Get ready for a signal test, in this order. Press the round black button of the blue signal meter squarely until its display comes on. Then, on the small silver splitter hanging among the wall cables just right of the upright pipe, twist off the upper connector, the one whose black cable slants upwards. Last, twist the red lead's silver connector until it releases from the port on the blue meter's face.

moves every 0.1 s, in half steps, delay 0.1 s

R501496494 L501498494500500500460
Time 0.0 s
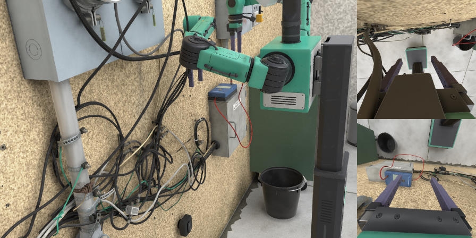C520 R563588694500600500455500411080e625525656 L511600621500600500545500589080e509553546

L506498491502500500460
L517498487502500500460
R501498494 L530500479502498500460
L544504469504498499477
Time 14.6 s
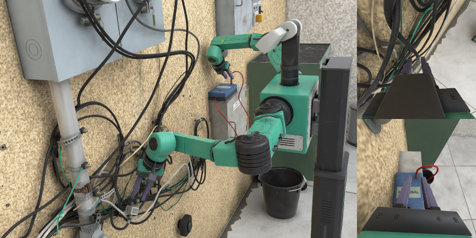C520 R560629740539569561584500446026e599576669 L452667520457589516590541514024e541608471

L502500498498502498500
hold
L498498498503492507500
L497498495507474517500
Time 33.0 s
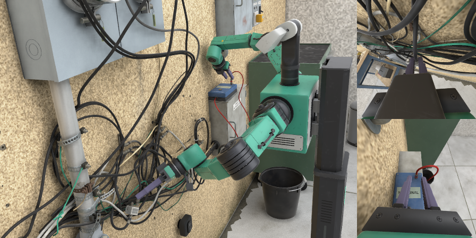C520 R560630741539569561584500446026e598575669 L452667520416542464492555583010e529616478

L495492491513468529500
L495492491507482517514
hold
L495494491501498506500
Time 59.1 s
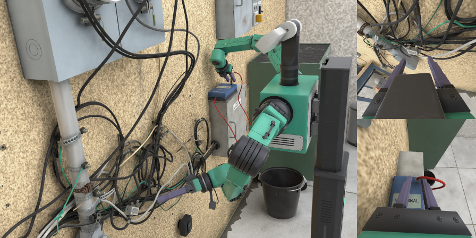C520 R563635746538569562585500448026e600577670 L469670518404524483500557582060e539610472

hold
R502498498500498500500
R502498500500482500500
R502498502500460500497
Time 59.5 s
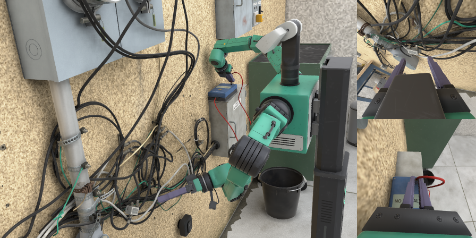C520 R564635746539569561584500446009e599577670 L470669518404524483499557582060e539610472

R502498502500438500500
R502498502500422500500
R498498500500414500500e627524491
R495500495500412500500e604512475
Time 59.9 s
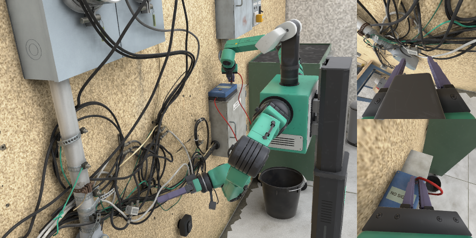C520 R563635747510569572599500487009e620577670 L469670518404524483500557582060e539610472

R495500495498416500500e584514474
R497500495498424498500
R499500496500428498500
R498500498500428498500
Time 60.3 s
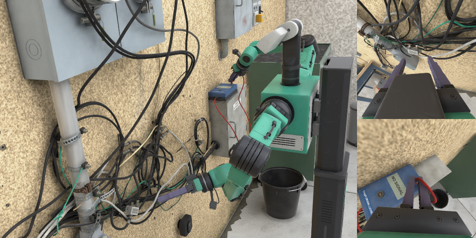C520 R562635746465570563588500548009e640583666 L470669518404524483499557582060e538610472

R498500498500428498500
R498500498502428500500
R498500500502430500500
R500500500502440498500
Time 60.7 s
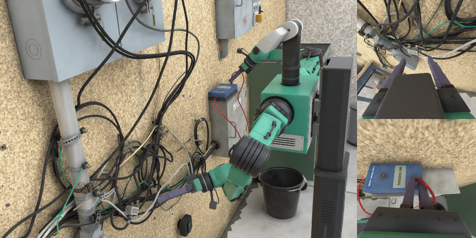C520 R561635745437569535549500587009e645598668 L470669518404524483499557582060e538610472

R500500498502458500500
R502500498500476500500
hold
hold
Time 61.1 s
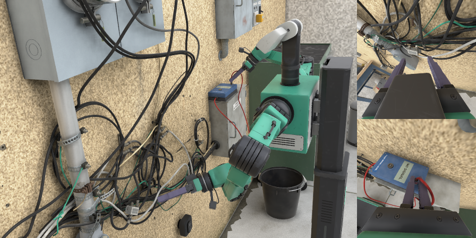C520 R561635745429569513517500598009e637605674 L470669518404524483499557582060e538610472

hold
R502500500500500500517
hold
hold
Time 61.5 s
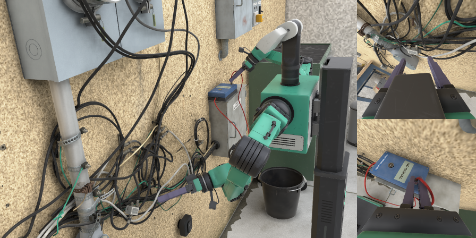C520 R561635745429569512517500599009e637606674 L470669518404524483499557582060e538610472

hold
R504496501500510500500
R504496501500534500500
R504496501500554500500
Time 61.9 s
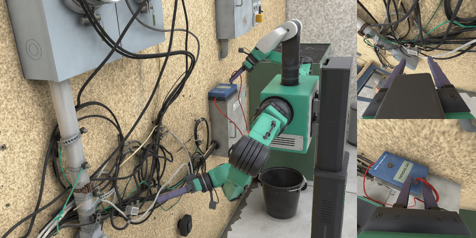C520 R561636745429569514519500598026e637605674 L470669518404524483499557582060e538610472

R506498501500568500500
R506498501500574500500
R506496501500576500500
R504496501500576502500
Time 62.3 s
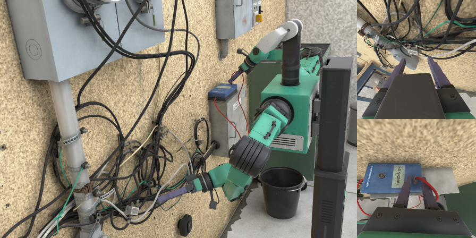C520 R562636746444570545562499578026e645593667 L470669518404524483499557582060e538610472

R504496501500576502500e429398488
R504498501498578502500
R502500498498588502500e391450510
R506500499500600500500e385498529
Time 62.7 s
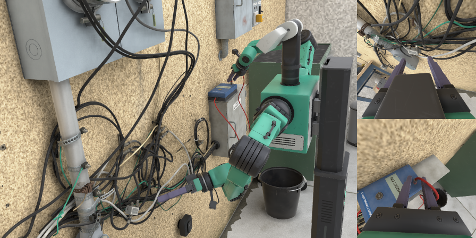C520 R563635747477569568595500532026e632573664 L470669518404524483499557582060e538610472

R510498502502600500500
R509500497502590502500e375518517
R503502492500564502500e411528513
R505502493500540502481e449530512
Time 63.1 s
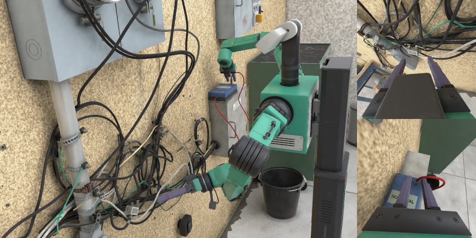C520 R563635747527569567593500463026e606574669 L469669518404524483500557582060e538610472

R507500497500518500500
R504498499500506500500
hold
R502500500500498500500
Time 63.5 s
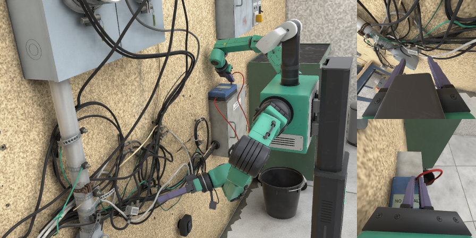C520 R564635746539570560584500446009e599578670 L470669518404524483499557582060e539610472

R502498500500482500500
R502498502500462500500
R504498503500442500500
R504498503500426500500
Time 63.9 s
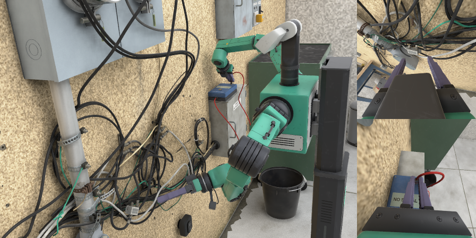C520 R563635746530569565591500458009e605576670 L469670518404524483500557582060e539610472

R498498500500418500500e625524495
R494500497500414500500e605514479
R495500495500416500500e586510472
R497500495498422498500
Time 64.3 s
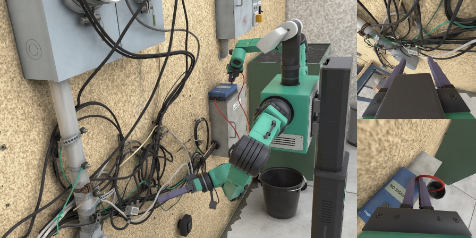C520 R563635747494569572600500508009e631579668 L470669518404523483499557582060e538610472

R499500496498426498500
R498500498500428498500
R498502498502428498500
R498502498502428498500
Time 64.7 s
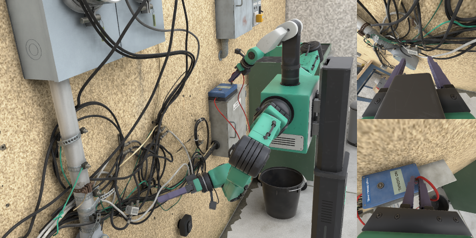C520 R562635746451570552573501568009e645590666 L470669518404524483499557582060e538610472

R498500500500430498500
R498500500500436500500
R500500498502454500500
R500500498502474500517
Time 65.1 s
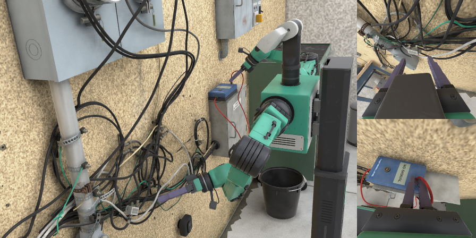C520 R561635745431569521529500596009e641603672 L470669518404524483499557582060e538610472

R502500498500488500500
hold
hold
R504496499500508498500
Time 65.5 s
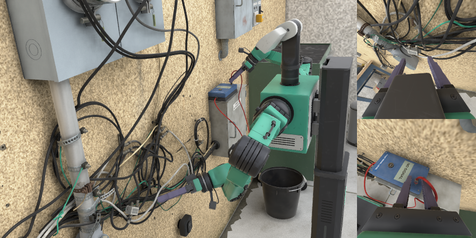C520 R561635745428569512516500599026e636606674 L470669518404524483500557582060e538610472

R504496501500528498500
R504498503500550500500
R506498501500566500500
R506498501500574500500
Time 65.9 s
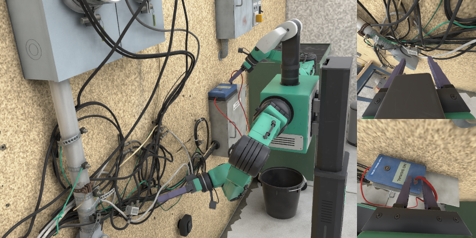C520 R561635746433570526536500593026e642601671 L470669518404524483499557582060e538610472

R504496501500576502500e498420475
R504496501500576502500
R504498501500576502500
R502498500500576502500e412412491
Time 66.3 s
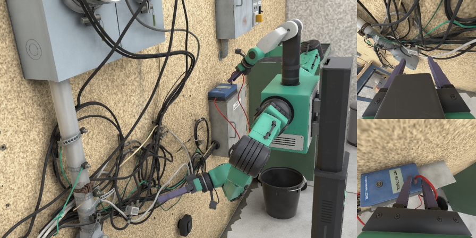C520 R562635746453570555576500565026e642584665 L470669518404524483499557582060e538610472

R502500498498586500500e397448509
R506500499500600500500e388490527
R510498502502602502500e380510528
R508500499502592502500e373516517
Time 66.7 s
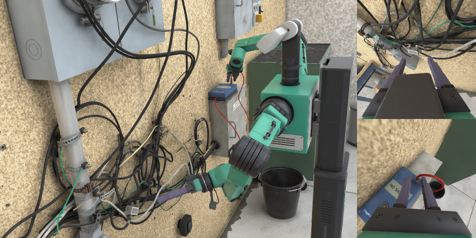C520 R563635747501569572600499500026e621572667 L470669517404524483499557582060e538610472

R505502493500570502500e399524511
R503502492500544502481e438524508
R507500495500522500500e469516503
hold
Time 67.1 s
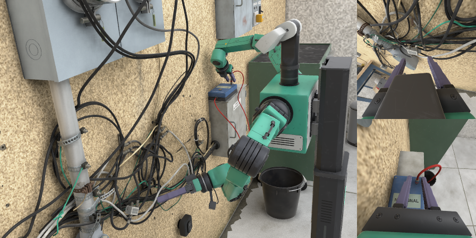C520 R563635746537569562586500449018e600576670 L469670518404524483500557582060e538610472

hold
hold
R502498498500500500497
hold
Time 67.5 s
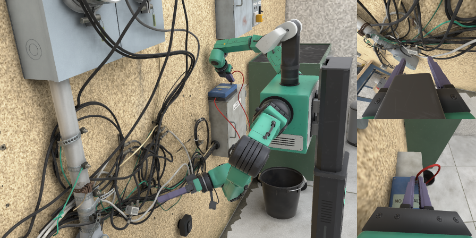C520 R564635746539569561584500446009e599577670 L470669518404524483499557582060e539610472

hold
R502498500500480500500
R502498502500456500500
R504498503500436500500
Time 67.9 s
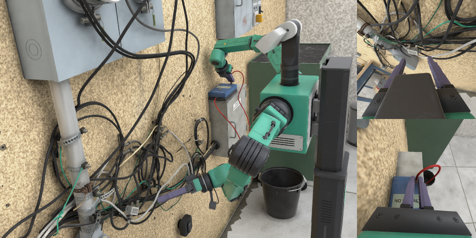C520 R563635746535569563587500451009e601576670 L469670518404524483500557582060e539610472

R502498502500422500500
R496498499500412500500e624516489
R493500495498408498500e602506473
R497498495498414498500e588520474
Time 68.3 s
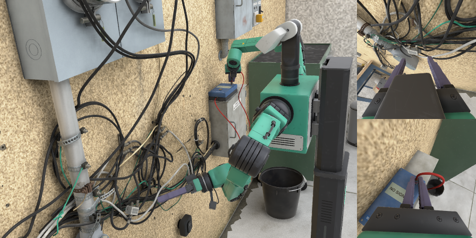C520 R563635747496569572600501505009e627577669 L470669518404523483499557582060e538610472

R499498496500424500500
R498498498500428500500
R498498498500426498500
R498498498502424498500
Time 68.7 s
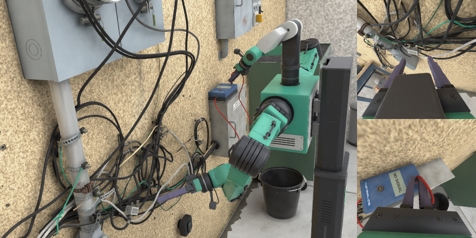C520 R562635746459569560583501556009e644587666 L470670518404524483499557582060e538610472

R497498495502424498500
R497496495502428498500
R499496496502442500500
R501496496502462500500
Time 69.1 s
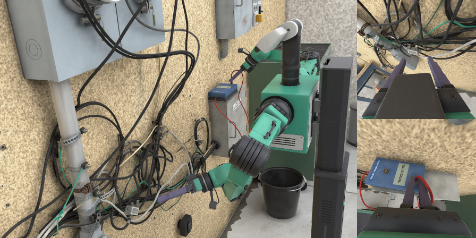C520 R561635745434570529540500591009e642601671 L470669518404524483499557582060e538610472

R501494496502482500500
R500490498
R502488498
R502488498500500500500
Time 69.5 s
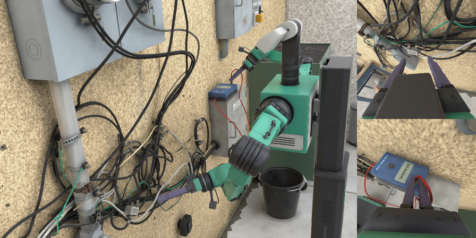C520 R561634745429569512517500599009e636606674 L470669518404524483499557582060e538610472

R502488498
R502490498
R502490498
hold
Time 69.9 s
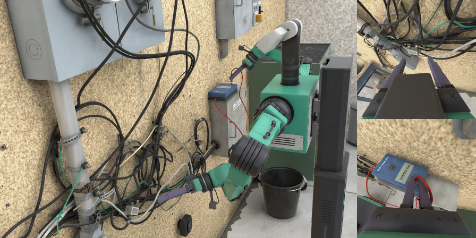C520 R561632745429569512517500599009e636606675 L470669518404524483499557582060e538610472

hold
hold
hold
hold
R499496496484516501500
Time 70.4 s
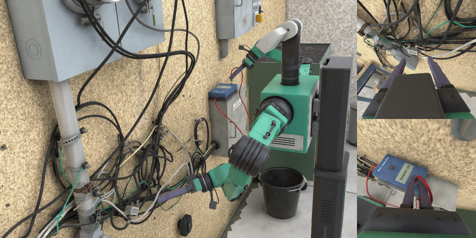C520 R561632745429569512517500599009e636606675 L470669518404524483499557582060e538610472

R497496493465534504500
R495494493446552509500
R495494493429566510500
R493494491421574511500
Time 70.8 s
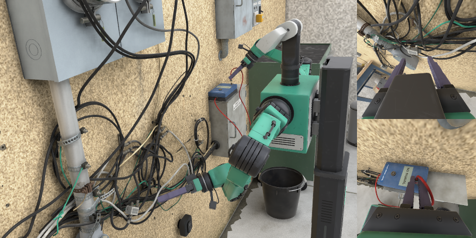C520 R560631744429570512539524589009e635606675 L470669518404524483499557582060e538610472

R493494491421576511500
R493494491421576509500
R493496491421576509500
R493498491423576509500
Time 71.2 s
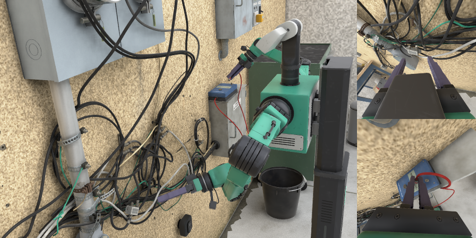C520 R559631743430571510568562538009e633607676 L470669518404524483499557582060e538610472

R493500491423576509500
R493500491422578507500
R493502491422578507500
R493508491422578507500
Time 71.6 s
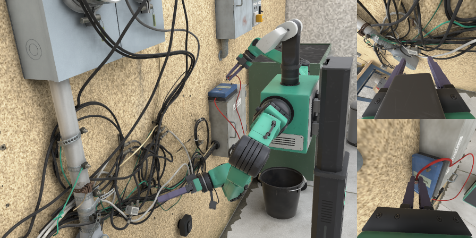C520 R557631742431572508559563449009e632608676 L470669518404524483499557582060e538610472

R493512491424578507500
R493514491426576506500
R495514491432570505500
R497516493457542503500
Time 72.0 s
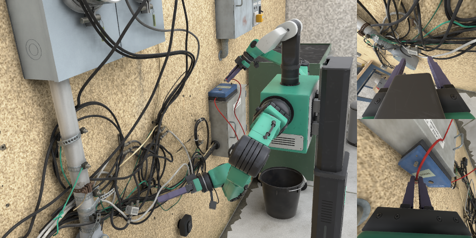C520 R555634740432573507511520403009e632608676 L470669518404524483499557582060e538610472

R500516498484514501500
R502514498
R502508498
hold
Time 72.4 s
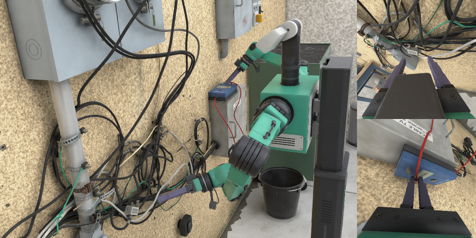C520 R555637740432573505492500400009e632608676 L470669518404524483499557582060e538610472

hold
hold
hold
hold
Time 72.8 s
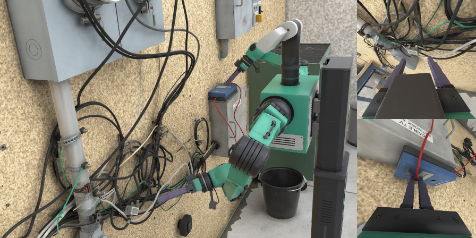C520 R555638740432573505492500400009e632608676 L470669518404524483499557582060e538610472

R499496496
hold
hold
hold
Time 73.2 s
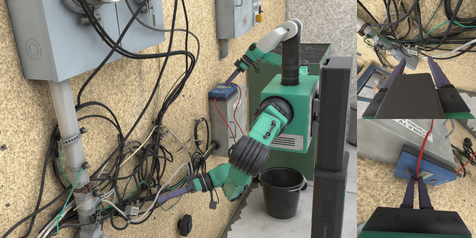C520 R555638739432573505493500400009e632608676 L470669518404524483499557582060e538610472

R502498498500502500515
hold
hold
hold
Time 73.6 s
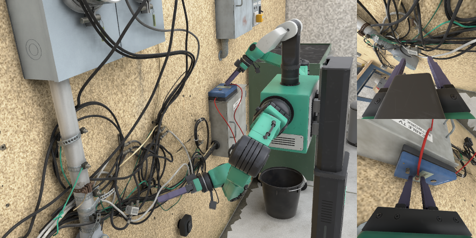C520 R555638740432573506492500400024e633608676 L470669518404524483499557582060e538610472

R502496498
R509492497
R515484496
R519478495
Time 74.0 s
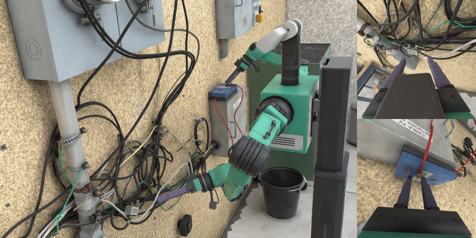C520 R555637740432573506492500400024e633608676 L470669518404524483499557582060e538610472

R524470492
R531462483
R534458477500500500536e529482487
R530462477e525484486
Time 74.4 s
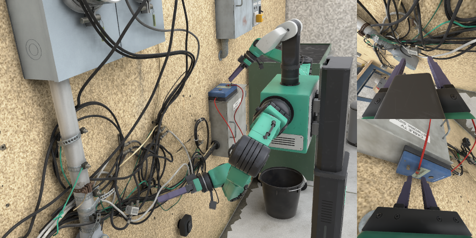C520 R560631738432573506491500400024e637604674 L470669518404524483499557582060e538610472

R521470481
R515480486
R510486490
hold
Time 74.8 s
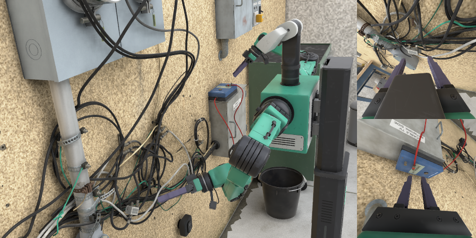C520 R565625735432573506491500400024e642601671 L470669518404524483499557582060e538610472

hold
hold
hold
hold
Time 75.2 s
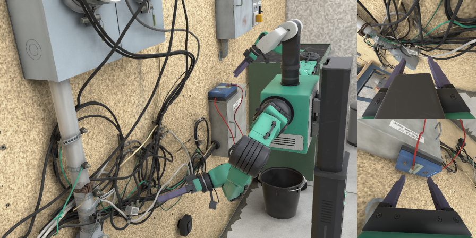C520 R566624734432573506491500400060e642600671 L470669518404524483499557582060e538610472

hold
hold
hold
hold
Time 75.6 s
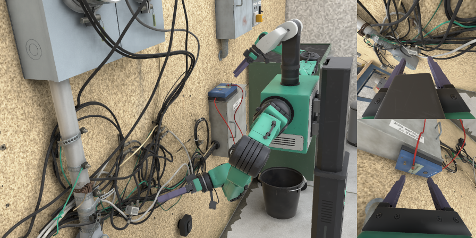C520 R566624734432573506491500400060e642601671 L470669518404524483499557582060e538610472

hold
hold
hold
hold
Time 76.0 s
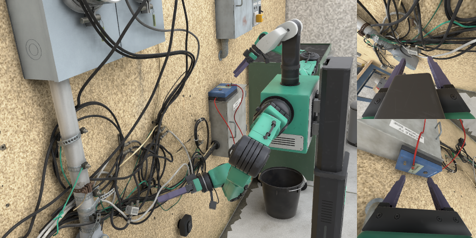C520 R566624734432573506492500400060e642601671 L470669518404524483499557582060e538610472

done
